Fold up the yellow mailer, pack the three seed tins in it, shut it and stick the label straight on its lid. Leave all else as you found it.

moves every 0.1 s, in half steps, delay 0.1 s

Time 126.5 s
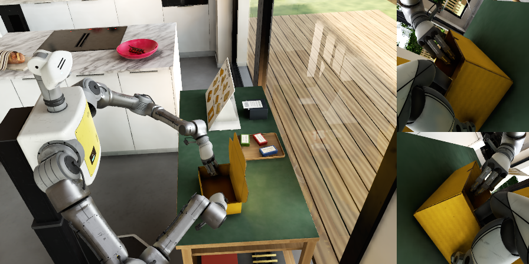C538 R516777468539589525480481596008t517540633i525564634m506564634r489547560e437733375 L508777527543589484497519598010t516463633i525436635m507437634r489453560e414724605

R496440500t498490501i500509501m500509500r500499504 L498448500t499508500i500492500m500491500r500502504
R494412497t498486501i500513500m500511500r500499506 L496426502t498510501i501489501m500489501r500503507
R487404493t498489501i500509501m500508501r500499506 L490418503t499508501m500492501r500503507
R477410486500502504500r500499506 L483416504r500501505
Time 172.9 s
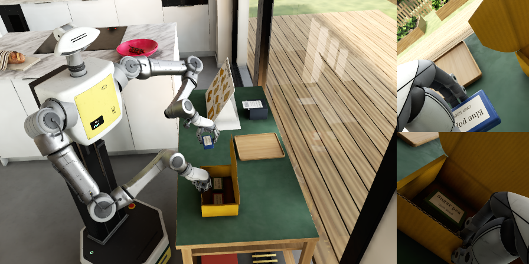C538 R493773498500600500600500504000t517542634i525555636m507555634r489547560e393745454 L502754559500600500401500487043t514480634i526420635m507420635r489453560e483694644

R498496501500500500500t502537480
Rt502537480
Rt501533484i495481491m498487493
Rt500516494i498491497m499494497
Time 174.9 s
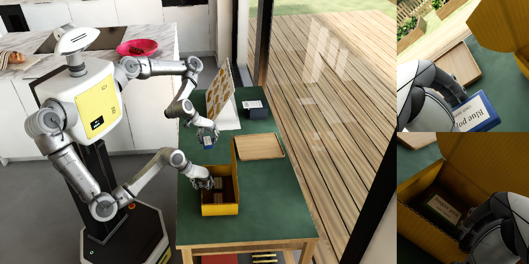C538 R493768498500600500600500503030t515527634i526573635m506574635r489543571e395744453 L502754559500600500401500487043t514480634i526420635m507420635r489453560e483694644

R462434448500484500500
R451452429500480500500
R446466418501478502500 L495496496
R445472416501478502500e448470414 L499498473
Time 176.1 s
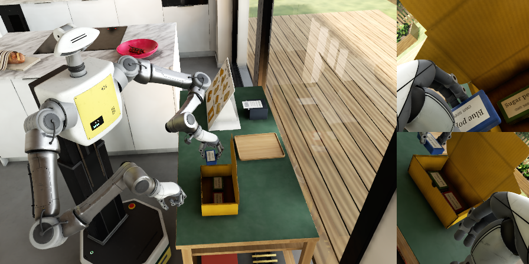C538 R462745451501600499588499547030t515528634i526573635m506574635r489543571e364724411 L505754528499600500400500493043t514480634i526420635m507420635r489453560e493704616

R481490474501492502500 L506496419499506498500e514506422
L507498421499504498500
L508498423499504498500
L508498427497506499500
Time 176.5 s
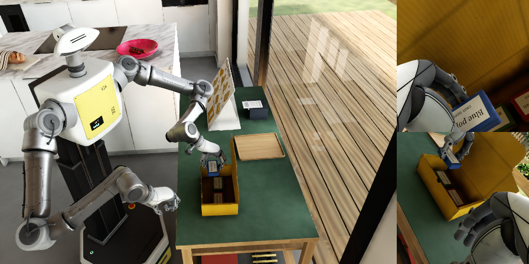C538 R458743445500600500585500552030t515528634i526573635m506574635r489543571e358718406 L507754512500600501400500496043t514480634i526420635m507420635r489453560e495706599

L505498435
L503496460
L498496485499502498500
hold
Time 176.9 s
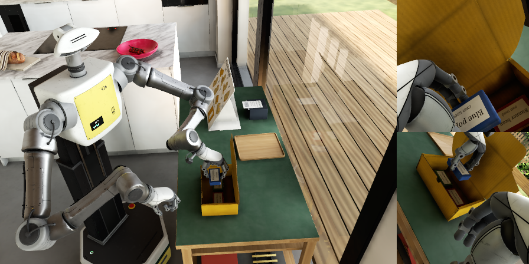C538 R458743445500600500586500552030t515528634i526573635m506574635r489543571e358718406 L508754498500600501400500499043t514480634i526420635m507420635r489453560e496707587

hold
hold
hold
L501498502
R500500504
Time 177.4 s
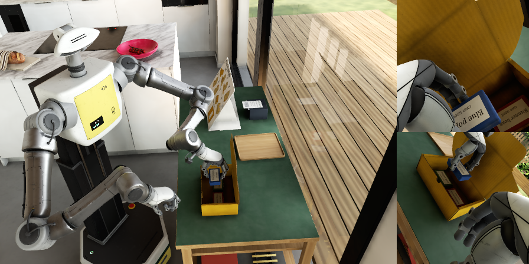C538 R458743445500600500586500552030t515528634i526573635m506574635r489543571e358718406 L508754498500600500400500500043t514480634i526420635m507420635r489453560e496707586

L502498504
hold
hold
L501536502e496510500
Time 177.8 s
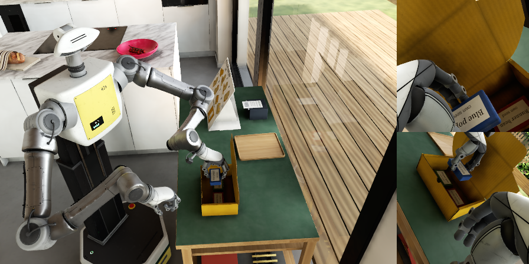C538 R459744446500600500586500552030t515528634i526573635m506574635r489543571e358718406 L509754498500600500400500500043t514480634i526420635m507420635r489453560e496707587

L505574502e487524501
L506576503e484528500
L504560503498498501500e487524501
L501546502
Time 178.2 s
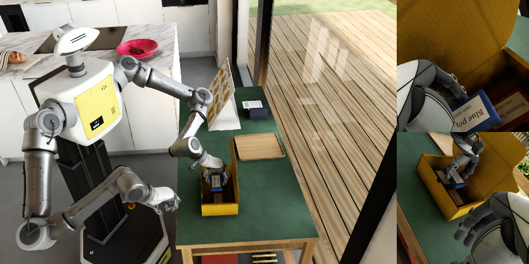C538 R459743446500600500586500552030t515528634i526573635m506574635r489543571e358718406 L510766498500600501400500500043t514480634i526420635m507420635r489453560e494711587

L499532503t505475494i499511498m499512497
L499516503t502491499i500504499m500504499
Lt500501500i500499500m501500500
L498498501m500499500
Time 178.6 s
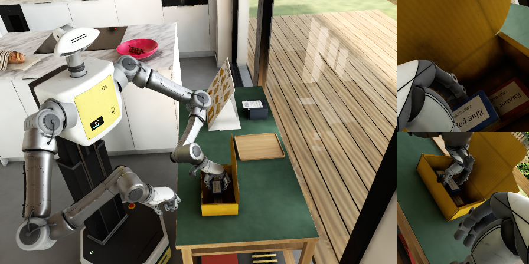C538 R459744446500600500586500552030t515528634i526573635m506574635r489543571e358718406 L510773499500600500400500499044t513481634i526420635m507420635r489453560e492714587

Li500499500
Lt500499500i500499500m500499500
Lt500502500i500497500m500497500
Lt499506499i500494500m500493499r500501503
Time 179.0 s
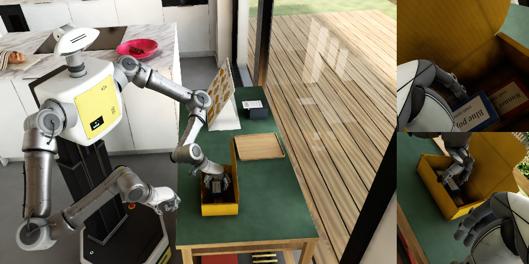C538 R459744446500600500586500552030t515528634i526573635m506574635r489543571e358718406 L510774498500600500400500499048t513483634i526418635m507418636r489453560e492714587

Lt499506499i500493500m499493499r500501506
Lt499503500i500496500m499496500r500501506
Lr500501505
Lr500502504
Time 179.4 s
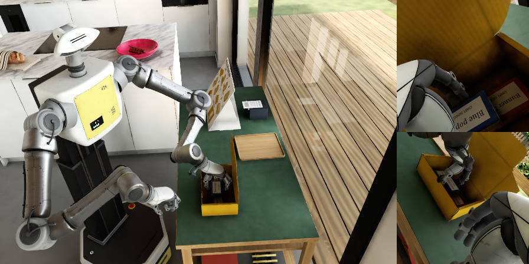C538 R459744446500600500586500552030t515528634i526573635m506574635r489543571e358718406 L510773498500600500400500499060t512488633i526412635m507411635r489455565e492714587

Lt500499500r500502504
hold
L499490503r500500501
L499452503
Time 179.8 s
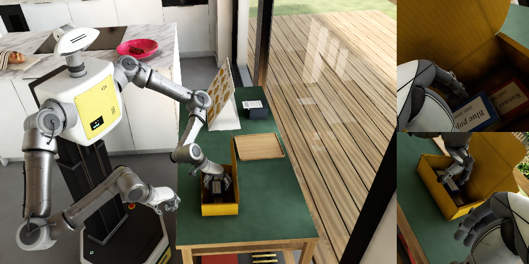C538 R459744446500600500586500552030t515528634i526573635m506574635r489543571e358718406 L510773498500600500400500499060t512488634i526411635m506411635r489457571e492714587

L497414504500504500500e522462502
L496408509500514500500e527450515
L493422516500526500500
L492450518500534500500
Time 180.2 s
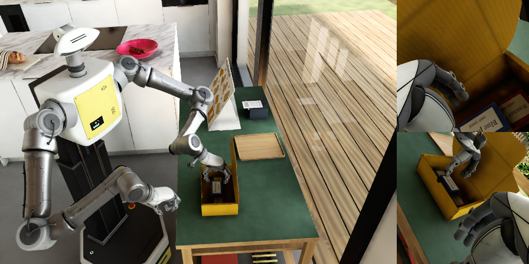C538 R459744446500600500586500552030t515528634i526573635m506574635r489543571e358718406 L510762499500600500400500501060t512487634i526411635m506411635r489457571e495708589

L491474521500538500500
L491486521501538502500
L491488521501538502500
L491488521500538500500e506468552
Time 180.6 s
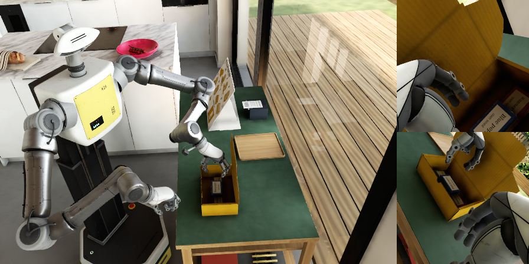C538 R459744446500600500586500552030t515528634i526573635m506574635r489543571e358718406 L508753502500600500404500526060t512487634i526411635m506411635r489457571e498701599

L489488522498538501500
L489488522498538501500
L489490522500538500500
L491490521500538500500
